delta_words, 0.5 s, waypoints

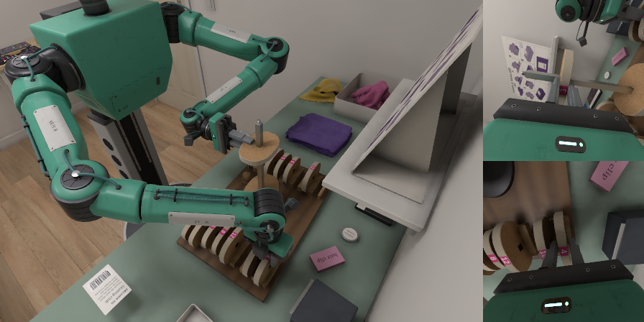R 21 683 348, 0 100 0, 82 0 -57, 24. L -13 488 580, 81 0 -58, 0 100 0, 15. Base. Camera 776, -5 69 73, 100 7 0

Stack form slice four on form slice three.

R right 0 L left 1 down 118 tipaway 0 close 7 B500500500
